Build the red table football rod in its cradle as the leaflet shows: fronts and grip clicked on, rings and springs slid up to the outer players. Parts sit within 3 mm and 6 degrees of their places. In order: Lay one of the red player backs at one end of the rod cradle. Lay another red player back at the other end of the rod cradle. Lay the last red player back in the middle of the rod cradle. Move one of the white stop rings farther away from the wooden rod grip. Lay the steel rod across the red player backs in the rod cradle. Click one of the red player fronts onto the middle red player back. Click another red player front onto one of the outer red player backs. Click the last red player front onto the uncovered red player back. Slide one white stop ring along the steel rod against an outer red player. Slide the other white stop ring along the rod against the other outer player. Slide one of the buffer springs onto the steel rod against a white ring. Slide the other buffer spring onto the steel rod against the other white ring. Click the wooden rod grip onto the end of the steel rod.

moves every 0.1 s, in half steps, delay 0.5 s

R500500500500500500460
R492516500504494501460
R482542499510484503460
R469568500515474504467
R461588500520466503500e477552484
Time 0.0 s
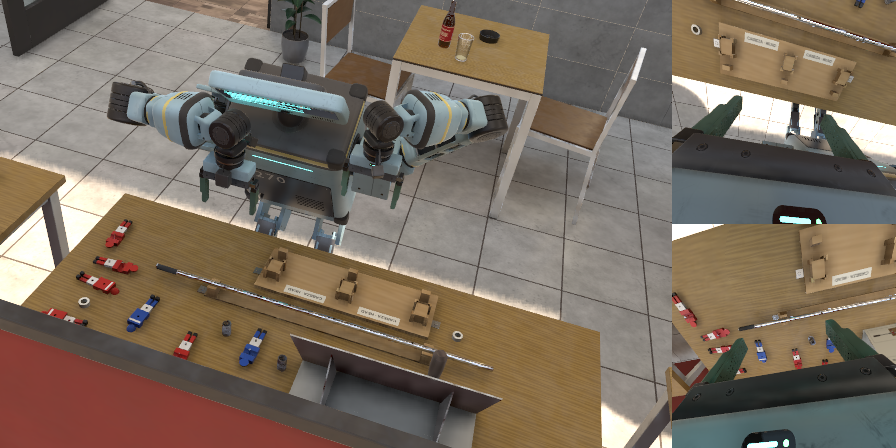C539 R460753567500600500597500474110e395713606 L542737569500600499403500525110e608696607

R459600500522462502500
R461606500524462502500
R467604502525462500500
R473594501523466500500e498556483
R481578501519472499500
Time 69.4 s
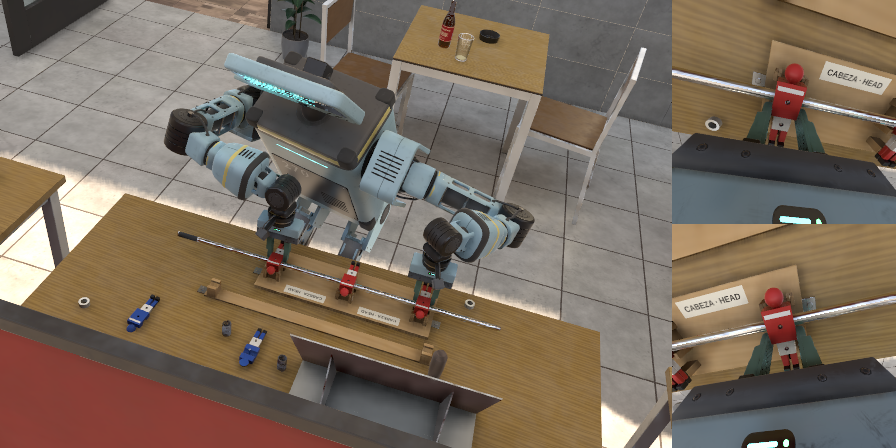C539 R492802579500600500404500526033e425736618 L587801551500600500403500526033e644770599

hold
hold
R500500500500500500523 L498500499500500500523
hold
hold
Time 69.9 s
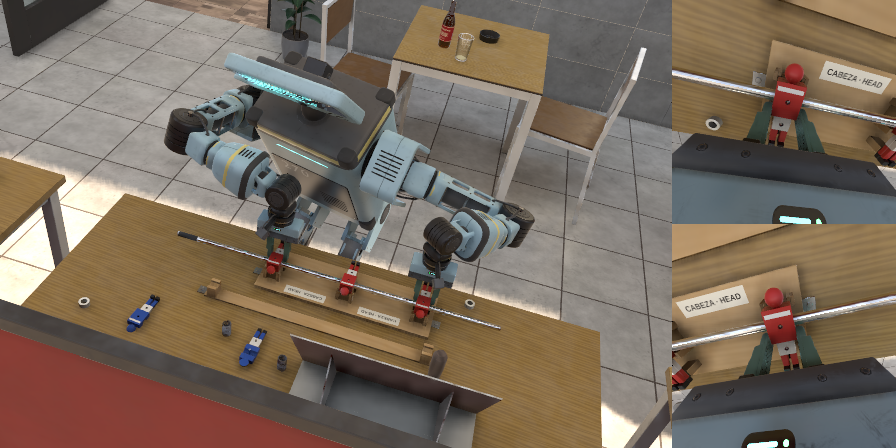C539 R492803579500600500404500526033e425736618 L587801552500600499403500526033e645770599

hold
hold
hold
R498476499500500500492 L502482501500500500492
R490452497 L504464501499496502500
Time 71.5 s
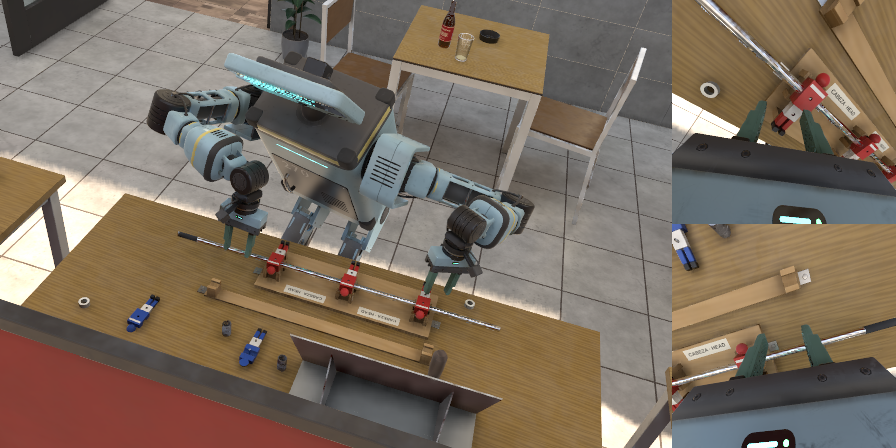C539 R463791567489598484406495534048e413729627 L595795554485598489406482472048e648771613

R396502456481510510500 L529504509507446529500
R396502456481510510500 L529504509509446529500
R396506456481508510500 L529502509511448530500
R396510456480506507500 L529502509513448530500
R398510457480508507500e484518512 L529504509512450532500
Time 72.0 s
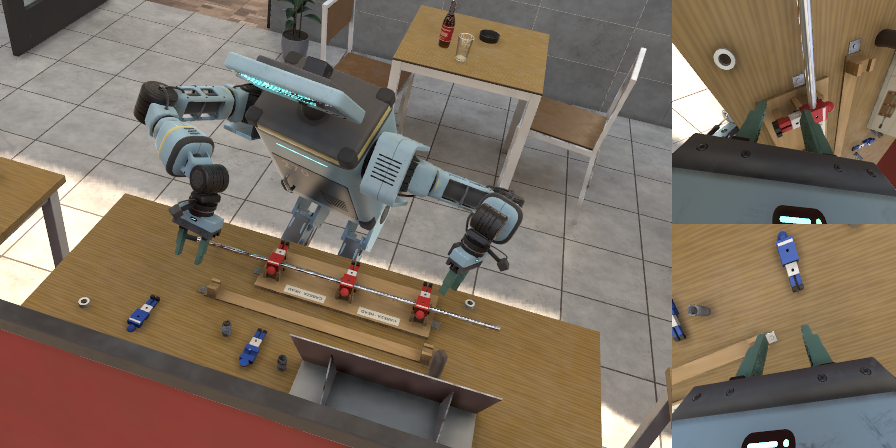C539 R434790555479593469410494543048e403729636 L603795557470593479440465428048e647780630

R398514457480508507500 L529504509514452533500e486514540
R403516458480506507500 L529504509516452533500
R411520462481506508500 L529504509518452536500
R424522468484506506500 L528506511520454536500
R444520475487504503500 L526506511520458536500
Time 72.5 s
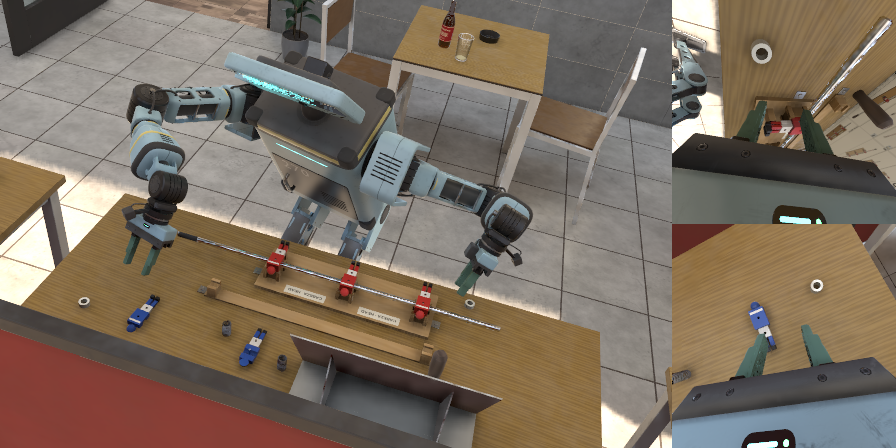C539 R402792543468582454415495552048e395736641 L612796560456584469500466406048e642788644

R463516484491504502500 L523506508516464533500
R482510491495502503500 L514504504511478520500
L504502501
hold
hold
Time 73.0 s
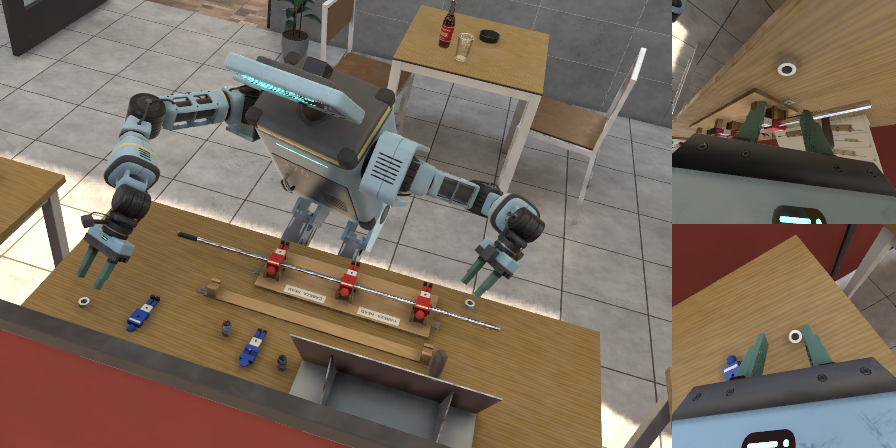C539 R379797533461573443417499556048e394744641 L620798563444574461549491413048e638791653

R499520502 L498520499
R498544501498500499500 L497542497498500499500
R497558503 L495552495
R497554503 L495550497
R498544501 L498544499
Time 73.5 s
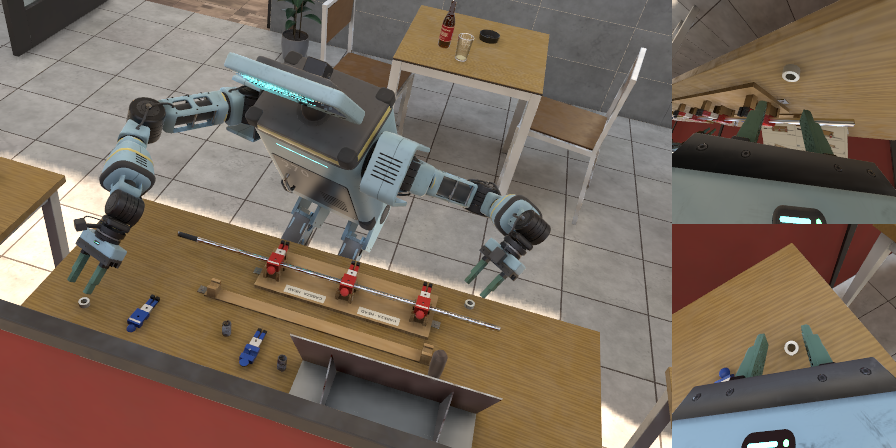C539 R377798532459571442418499557048e394746640 L621798563442571460557501418048e637792654

R500534500 L500532500
R500518500e503504495 L500518500
R500506500
hold
hold
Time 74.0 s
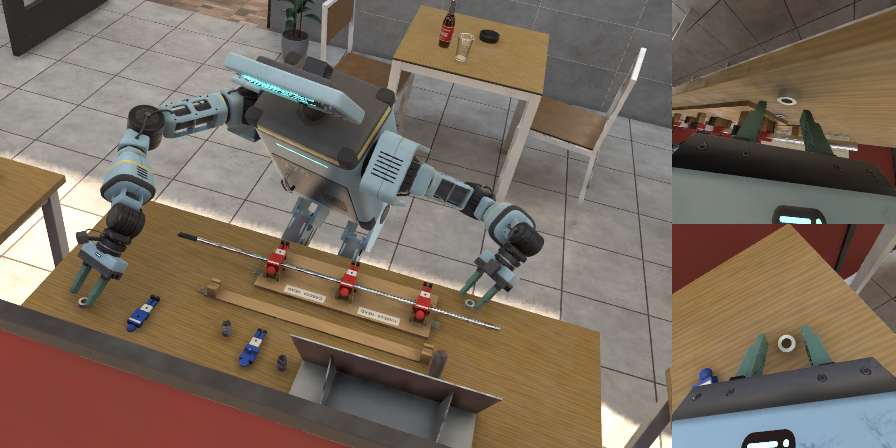C539 R377810533460571442418500557048e393751640 L620810562442570459557500418048e634796656

R502500499500500500460 L500502500501500498460
R502500499500502500460 L500502500501500498460
R500500500500500500460 L501502498500500500460
R500500500500500500470 L503502497500500500470
hold
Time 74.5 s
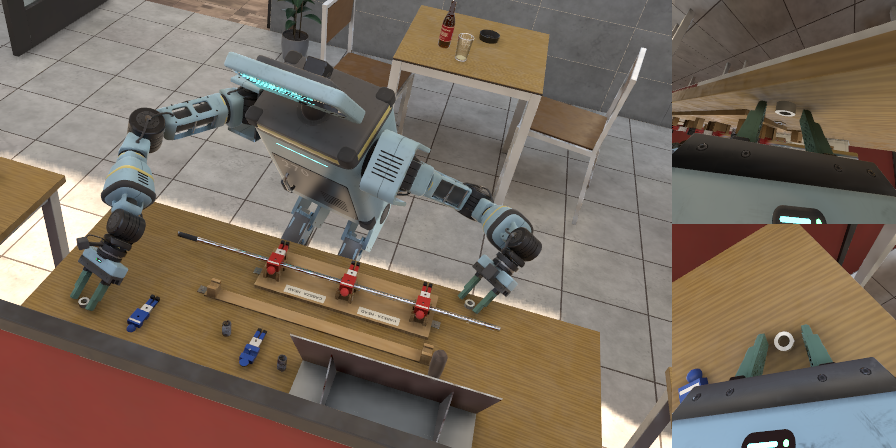C539 R376814533460570442418500557048e394753639 L620813562442570459557500418048e633798656

hold
hold
hold
R501476502501500496500 L501480498500498500500
R508454510499502487500 L503460497505494503500
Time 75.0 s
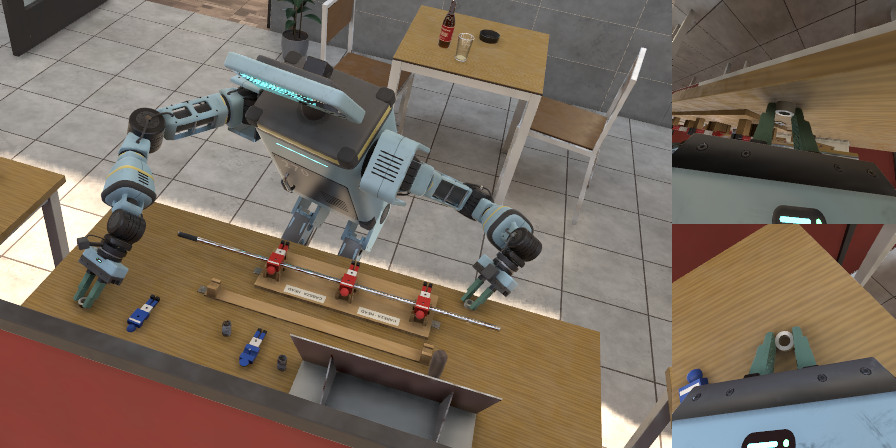C539 R377814533459570442418500557024e394753639 L620813562442570460557500418023e633797656

R519446530498510467500 L509452490523480516500
R532454552498516446500 L515454483538464528500
R542462562500520436500 L519462476545458532500
R546468570503522435500e465486563 L522466471547456533500
R549472573509522434500 L525472467549456533500
R549474575513524435500 L525476467552456532500
R548482577519524437500 L527478468552458530500
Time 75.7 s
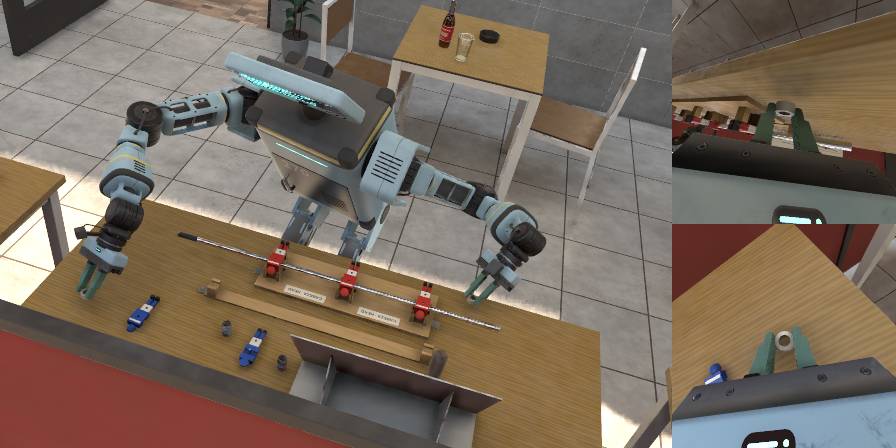C539 R379806536466575443421511560024e391749643 L621806561441570461563510423023e637793654

R548480577520524437500 L527478466551458528500
R550482579526526439500 L528482464551458526500
R547484580530526442500 L528484464553460526500
R547486580534524443500 L528484464556460525500
R548488579539522446500 L528486464556460523500
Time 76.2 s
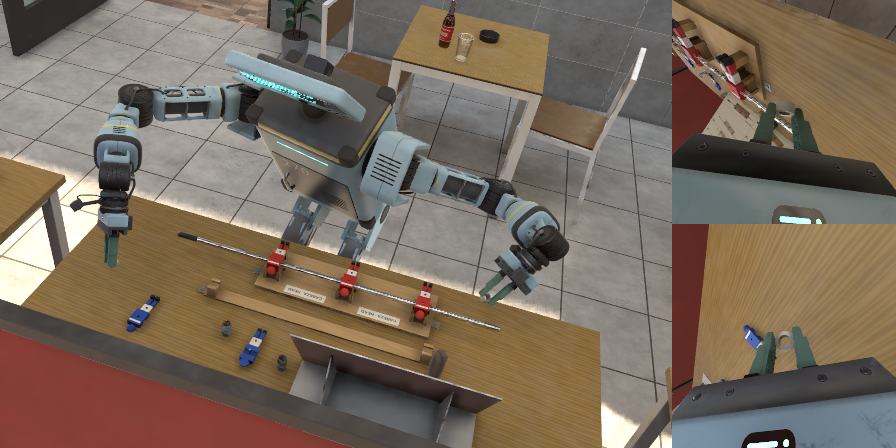C539 R393796557508586450459548578024e381747663 L628796552433568469574562475023e646778641

R546486578540520448500e491504533 L530488464556460523500
R544488576541518453500 L530490464557460521500
R536490561534514463500 L527492466553464518500
R524492541525510474500 L522494471544470515500
R513500522516506486500 L513498483527482509500
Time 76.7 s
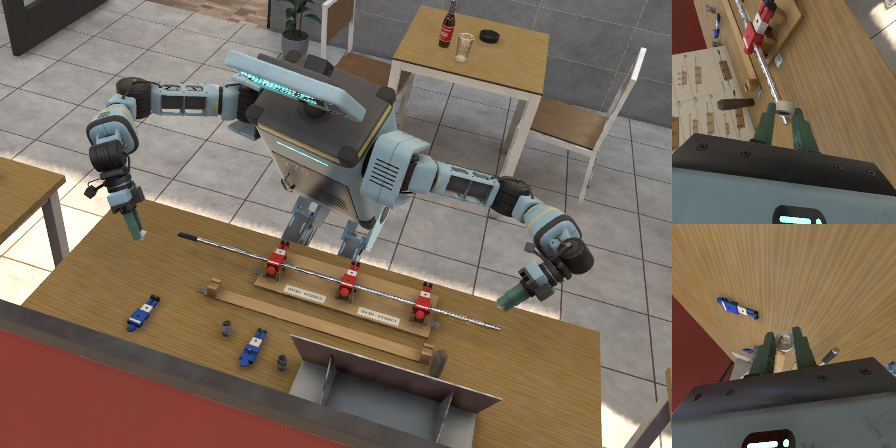C539 R406791578545583466505535593024e377750675 L636791542427565477554575538023e650766626

hold
R499502502
hold
hold
hold
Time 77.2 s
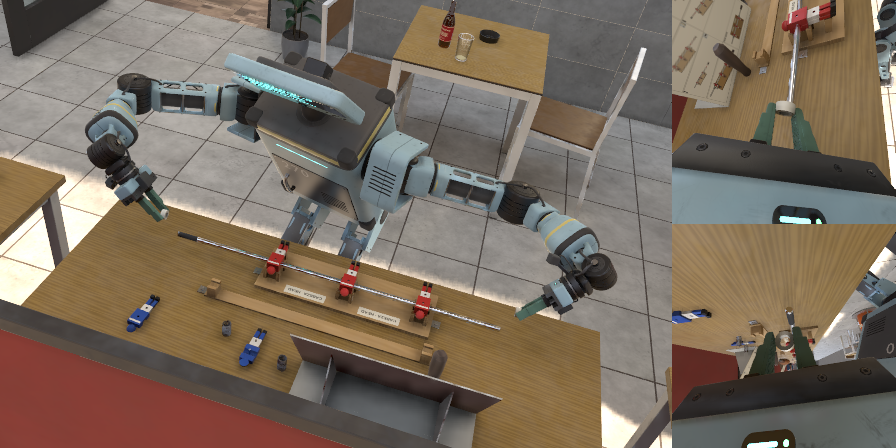C539 R415789594567571481525503597024e376751682 L642789534423562483525553581023e649761612

R502526501 L497526495
R502552501 L494552492502500501500
R502564501499500502500 L490560489
R504562499 L488558489
R513544499 L485540496500500500500
